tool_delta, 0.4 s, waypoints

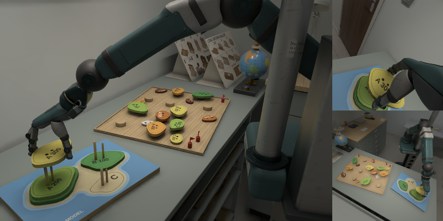R -284 405 633, -2 100 -8, -99 -1 15, 83, tips 15 -2 125, 21 97 127, 4 94 126. Base. Camera 541, 1 40 91, 100 -3 0

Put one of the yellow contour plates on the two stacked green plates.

R497500499500500500485t501516501i500490501m500493500 B496500504
